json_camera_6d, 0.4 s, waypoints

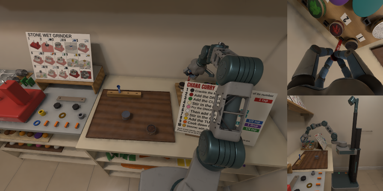R 332 -150 909, -2 25 97, -100 -2 -1, 23, tips 0 -21 156, 9 0 157, 0 20 157, -21 0 156. Base. Head 5 48. Camera 1567, 0 -67 -74
{"arm": {"position": [0.332, -0.150, 0.909], "rotation": [-0.021, 0.968, -0.251, -1.000, -0.025, -0.011], "gripper": 0.023, "thumb": [0.000, -0.021, 0.156], "index": [0.009, 0.000, 0.157], "middle": [0.000, 0.020, 0.157], "ring": [-0.021, 0.000, 0.156]}, "base": [0.000, 0.000, 0.000], "head": [0.089, 0.837]}

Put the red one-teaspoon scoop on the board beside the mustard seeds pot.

{"arm": {"position": [0.332, -0.146, 0.913], "rotation": [-0.021, 0.968, -0.251, -1.000, -0.024, -0.011], "gripper": 0.008, "thumb": [-0.001, -0.011, 0.151], "index": [-0.002, -0.001, 0.151], "middle": [-0.002, 0.004, 0.149], "ring": [-0.003, -0.001, 0.147]}, "base": [0.000, 0.000, 0.000], "head": [0.087, 0.836]}
